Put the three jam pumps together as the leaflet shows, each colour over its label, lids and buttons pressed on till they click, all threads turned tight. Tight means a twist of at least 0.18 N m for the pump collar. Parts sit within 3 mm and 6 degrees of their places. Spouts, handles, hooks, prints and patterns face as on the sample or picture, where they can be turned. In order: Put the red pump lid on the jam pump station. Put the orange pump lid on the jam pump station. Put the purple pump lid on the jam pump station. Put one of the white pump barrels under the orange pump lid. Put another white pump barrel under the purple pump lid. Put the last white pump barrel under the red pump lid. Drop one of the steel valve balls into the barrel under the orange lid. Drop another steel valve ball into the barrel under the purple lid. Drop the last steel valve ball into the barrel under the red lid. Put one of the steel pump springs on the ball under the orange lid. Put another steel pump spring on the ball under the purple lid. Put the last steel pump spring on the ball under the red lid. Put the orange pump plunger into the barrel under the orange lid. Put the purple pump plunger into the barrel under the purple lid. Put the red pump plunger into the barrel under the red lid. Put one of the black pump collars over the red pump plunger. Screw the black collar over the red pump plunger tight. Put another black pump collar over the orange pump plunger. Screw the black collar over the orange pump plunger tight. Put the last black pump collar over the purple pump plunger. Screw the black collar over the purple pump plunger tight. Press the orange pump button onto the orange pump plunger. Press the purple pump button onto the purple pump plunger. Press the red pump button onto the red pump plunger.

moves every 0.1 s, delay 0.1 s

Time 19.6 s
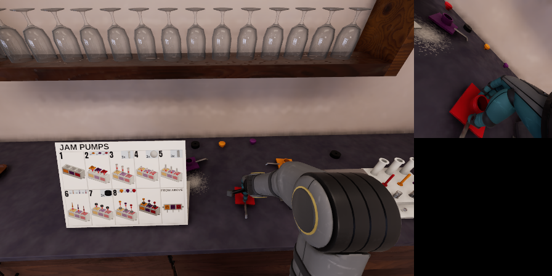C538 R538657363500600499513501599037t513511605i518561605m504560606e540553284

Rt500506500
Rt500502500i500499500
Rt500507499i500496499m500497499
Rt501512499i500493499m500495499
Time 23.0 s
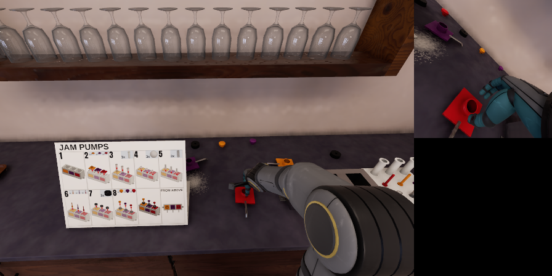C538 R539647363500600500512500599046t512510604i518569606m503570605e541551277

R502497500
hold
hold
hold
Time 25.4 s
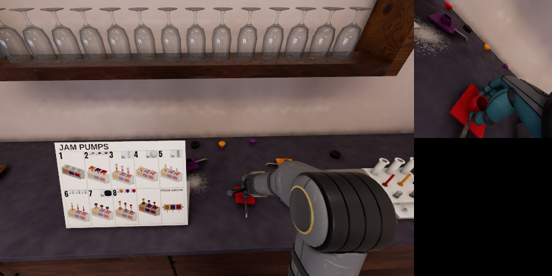C538 R538657364500600500512500599031t513517604i518560606m503561605e539553284

Rt500501500i500496500m500495500
Rt500503499m500499499
Rt501509498i500495498m500499499
Rt501515497i500493498m500498499
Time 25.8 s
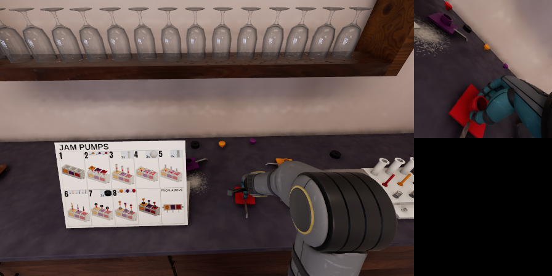C538 R538657364500600500512500599028t513517604i518557606m503558605e539553284

Ri499492498m500496499
Rt501514497i499491498m500495499
Ri499490497
hold
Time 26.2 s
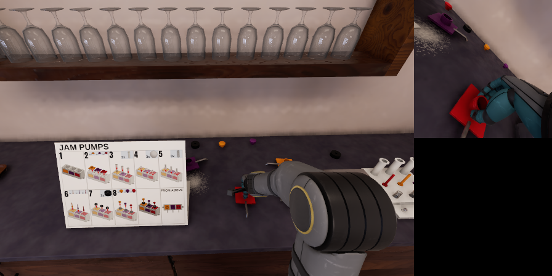C538 R538657364500600500512500599026t513519604i518557606m503558605e539553284

hold
hold
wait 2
R501492501
R501483501
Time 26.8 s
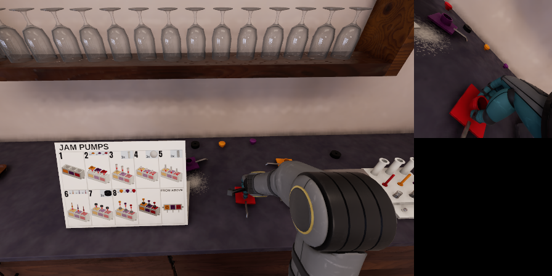C538 R538657364500600500512500599026t513519604i518557605m503558605e539553284

R504471501
R509462500
R513455500499499499500
R518448500498498499500
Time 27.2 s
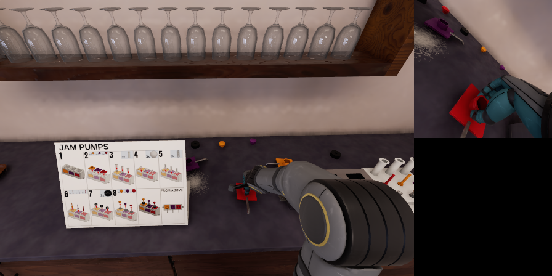C538 R539648364500600500513500599026t513519604i518557605m503558605e541551276

R523443500498497499500
R532444501498497499500
R542451501498497499500
R554465501498497499500
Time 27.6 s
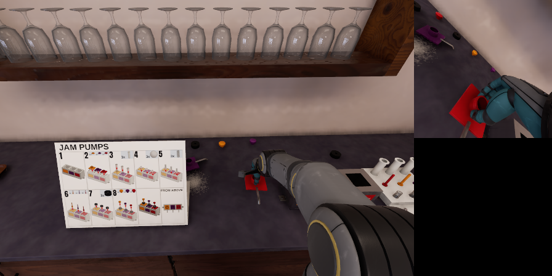C538 R547631364502600498511501599026t513519604i518557605m503558605e537549269

R563478501498497499500
R569489501498497499500
R571496501498498498500
R572499500498498498500
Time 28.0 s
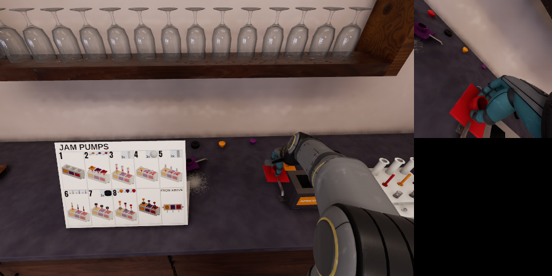C538 R566624364503600496508504600026t513519604i518557605m503558605e542550271

R572500500498498498500
R572500500
R572500500499498498500
R572500500499498498500
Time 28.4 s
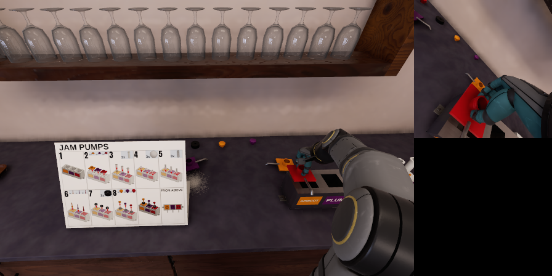C538 R589624364505600494506505600026t513519604i518557605m503558605e552552277

R571500500499498498500
R571500501498498498500
R571501500
R571501500498499498500
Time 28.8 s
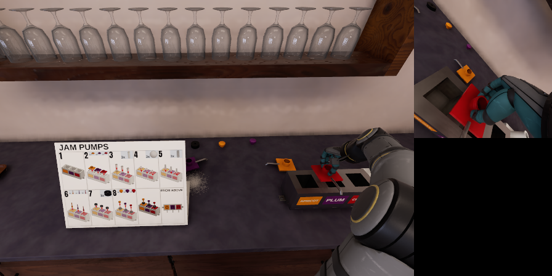C538 R611624364507600493503507600026t513519604i518557605m503558605e564558282

R568501500499499498500
R561502500499499497500
R551504500499499498500
R535508500
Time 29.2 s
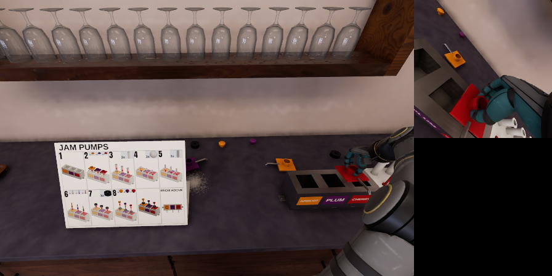C538 R632624363508599491502509600026t513519604i518557605m503558605e575567288

R520511500
R509509501
hold
hold
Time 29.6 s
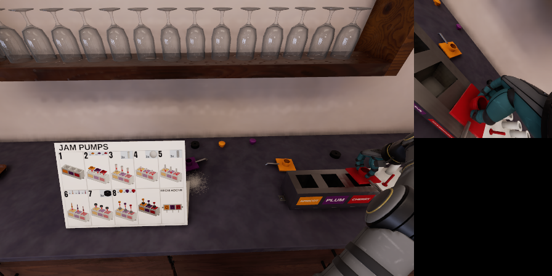C538 R639627363509599490502509600026t513519604i518557605m503558605e579572290

hold
hold
Rt500514497i500491498m501495498
hold
R499499500
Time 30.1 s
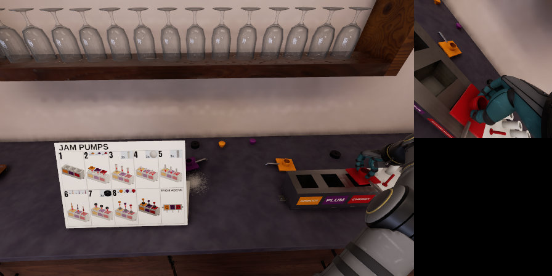C538 R639628363509599491502509600026t512519604i518557605m503558605e579572290

R498499500
hold
hold
hold
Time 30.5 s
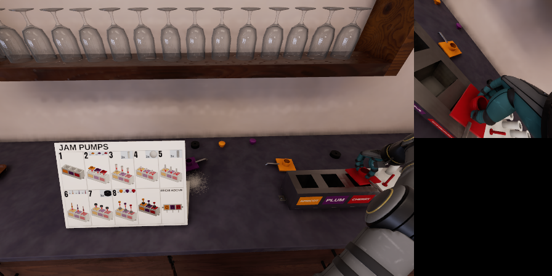C538 R639627363509599491502509600026t512519604i518557605m504558605e579571289

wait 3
Rt502514497i499492498
hold
hold
R499503501501503499500
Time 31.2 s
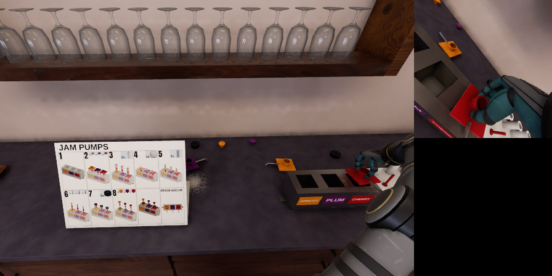C538 R638627363509599491502509600026t512519604i518557605m504558605e579571289

R499506501501506498500
R499508500
R499507500
R498504502
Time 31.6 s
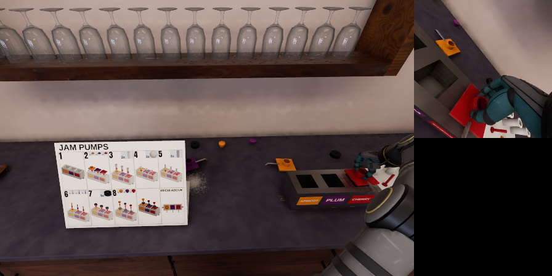C538 R638630363510599491507508599026t512519604i518557605m504558605e578570289

R496502503
R495500505
R495500504
R497502503502500502500
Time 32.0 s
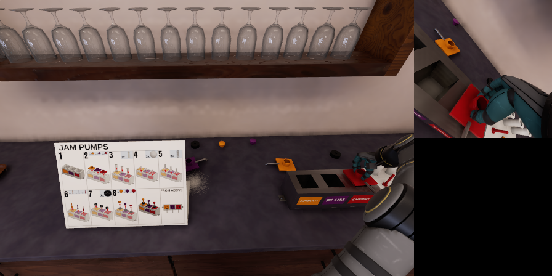C538 R637630364510599491507508599026t512519604i518557605m504558605e577569289

R500503500504500504500
R502505498506500507500t503514497
R503506498507500508500
R503506497506500507500
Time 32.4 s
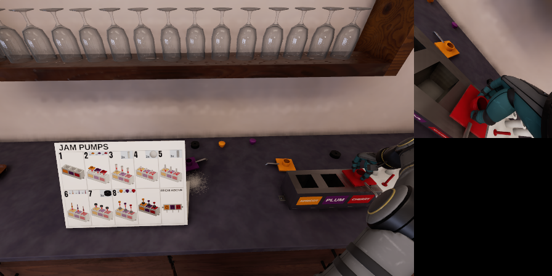C538 R637631364505600496507504600026t512519604i518556605m504558605e579570288

R504505497
R502503498503500502500
R501502499
hold
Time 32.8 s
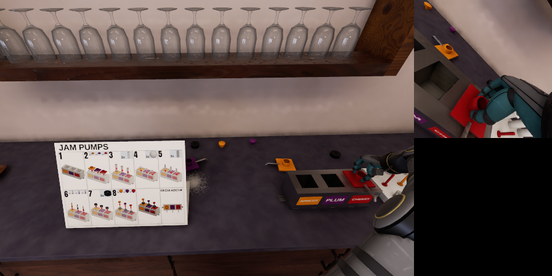C538 R638633363501600500507500600026t512519604i518557605m504558605e581571286

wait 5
R500504500
R500508500
R500511500
R500513500
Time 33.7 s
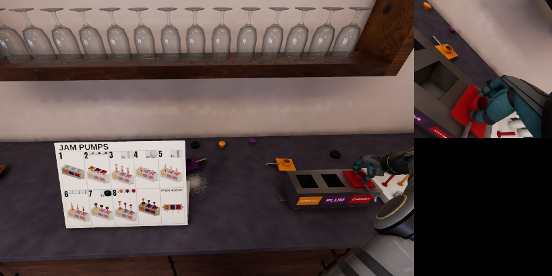C538 R639633363501600501507499600026t513519604i518557605m504558605e581572287

R500514500
R500515500499500501500
hold
hold
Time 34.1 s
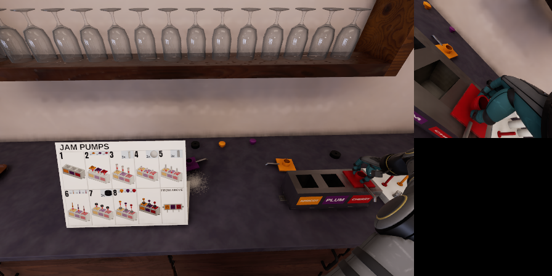C538 R639634364502600501507499600025t512519604i518557605m504558604e582572287

hold
R500508500
R500503500
R500499500
R500496500
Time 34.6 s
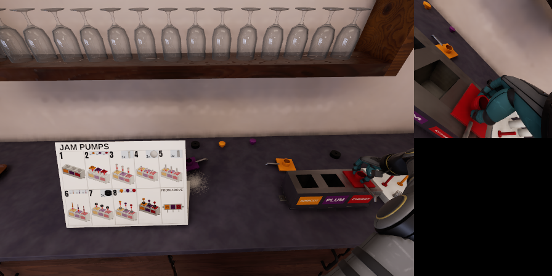C538 R639633364501600501507499600025t513520604i518557605m504558605e581572287

Rt501513497i500491498
hold
R499498500
hold
hold
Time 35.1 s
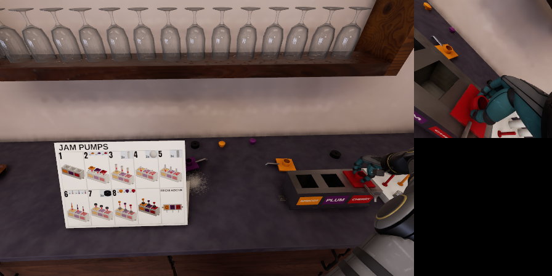C538 R638633363501600500507500600026t513520604i518557606m504559605e581572286

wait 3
Rt500507499i499495499m500497499
Rt500501500i500500501m500499500
Rt500499500i500501500m500501500
Rt500499500i500502500m500502500
Rt500498500i500502499m500502500
Rt500497500i500503500m500503500
Rt500494500i500507500m500506500
hold
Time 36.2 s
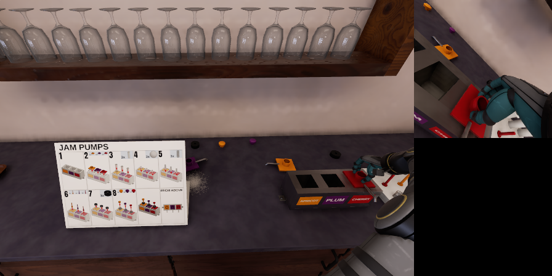C538 R638633363501600500507500600033t512516605i518561606m504562605e581571286

hold
hold
hold
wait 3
R500490501t500497500i500503500m500503500
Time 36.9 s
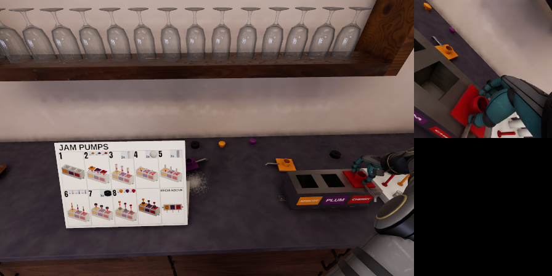C538 R638633363501600500507500600042t512512605i518566606m504567605e581571286

R498479502500502500500
R488468507500506500500
R474464512500510500500
R457472518500514500500
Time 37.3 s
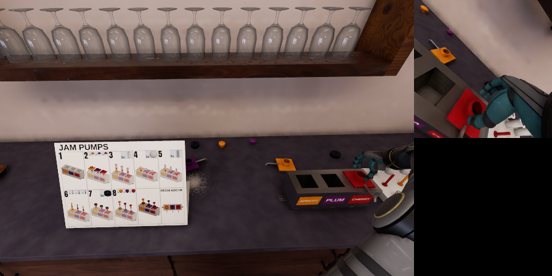C538 R636625365501600500512500599048t512509605i518569606m503569605e577568286

R443483521500516500500
R435493523500517500500
R432499524500517500500
R434506528500518501500
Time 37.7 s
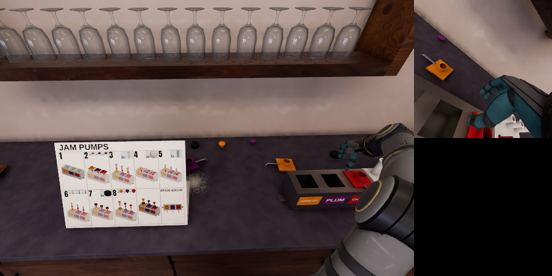C538 R617621372501600500529500596048t512509605i518569606m503570605e564559286

R438514533500519501500
R449525540500520501500
R460534546500519500500
R471543550500519500500
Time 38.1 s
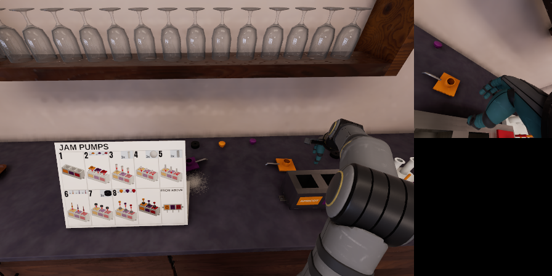C538 R601627383500600499548501588048t512509605i518569606m503570605e555559293

R478546551500518500500
R484545546501516500500
R487539540501514500500
R491530530501510500500
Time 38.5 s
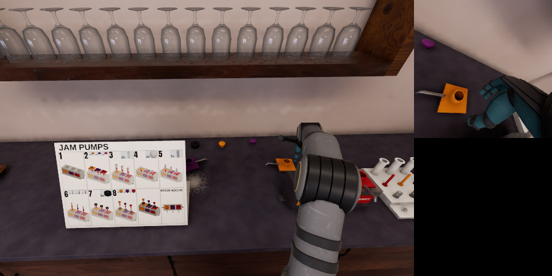C538 R595641398500600499563501578048t512509605i518569606m503570605e550569308

R493522522501507500500
hold
R499506506500502499500
hold
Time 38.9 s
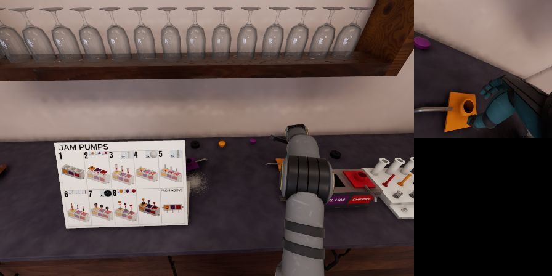C538 R593646403500600500568500574048t512509605i518569606m503570605e549575313

hold
R500500500
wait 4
R501500499
hold
hold
R501500500
hold
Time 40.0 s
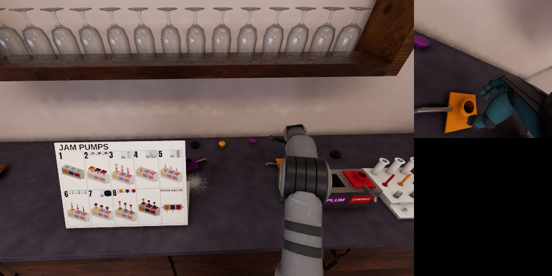C538 R593647403500600500568500573048t512509605i518569606m503570605e548575313

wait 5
R499506501
R498514502
R497522503
R498526503
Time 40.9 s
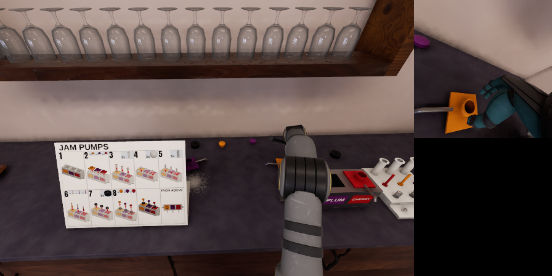C538 R593649404500600500568500573048t512509605i518569606m503570605e548577315

R499524502
R500519501
R500511500
hold
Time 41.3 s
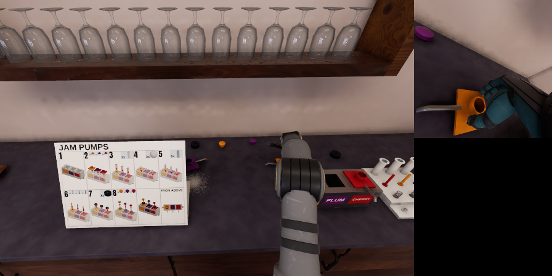C538 R592656404500600500568500573048t512509605i518569606m503570605e548579317

hold
Rt501504500i500498500m500497500
Rt501506500i500496500m500495500
Rm500495500
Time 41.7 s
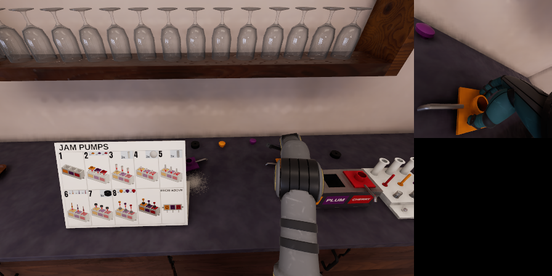C538 R592657404500600500568500573043t513512605i518568606m503567605e548580317

Rt500505500i500495500m500495500
Rt500504500i500494500m500495500
Rt500504500i500494500m500495500
Rt500504500i500493500m500495500
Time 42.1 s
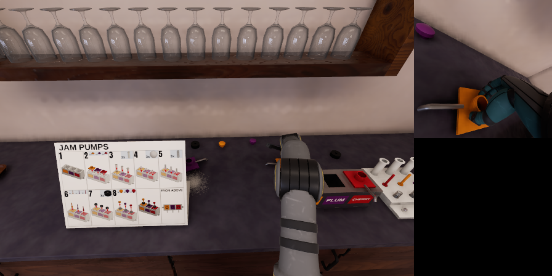C538 R592657404500600500568500573032t513517605i518561606m504561605e548580317

Rt500504500i500493500m500495500
R500500500t500499500i500493500m500497500
Rt500504499i499496499m500499499
Rt500510498i499495498m500498499
